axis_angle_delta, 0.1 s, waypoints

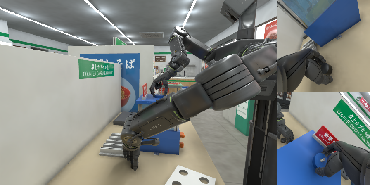R 424 -4 1022, 1 0 -100, 100 3 1, 39, tips 12 13 104, 20 65 105, 5 64 105, -9 36 47, -18 35 43. L 510 220 778, 0 0 -100, -25 97 0, 45, tips 13 -11 105, 17 -68 105, 3 -68 106, -11 -68 102, -23 -69 91. Base. Camera 412 766 1142, 15 -98 -14, -99 -15 1

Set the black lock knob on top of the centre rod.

right position: 0.0 0.0 0.0; rotation: -0.06 0.14 -0.99 0.5; gripper: 2.4; thumb: 0.2 2.5 -0.6; index: -0.1 -1.4 -0.3; middle: 0.0 -1.1 -0.3; ring: 0.0 0.0 0.0; little: 0.1 -0.1 0.1
left position: 0.0 0.0 0.0; rotation: 0.20 -0.50 -0.85 0.2; gripper: 4.4; thumb: 0.0 0.0 0.0; index: 0.0 0.0 0.0; middle: 0.0 0.0 0.0; ring: 0.0 0.0 0.0; little: 0.0 0.0 0.1
base: 0.0 0.0 0.0
